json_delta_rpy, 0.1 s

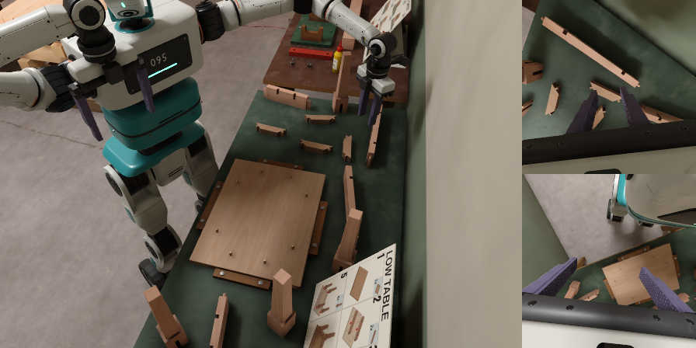R 252 -172 1199, 0 0 -100, 0 100 0, 128. L 479 526 931, 0 -1 -100, 95 -32 0, 46. Base. Camera 989 -424 1765, -50 46 -73, 69 72 -3

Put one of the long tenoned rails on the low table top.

{"left": {"position": {"x": -0.4, "y": 13.5, "z": -6.7}, "rotation": {"roll": -0.2, "pitch": -0.1, "yaw": 8.2}}}
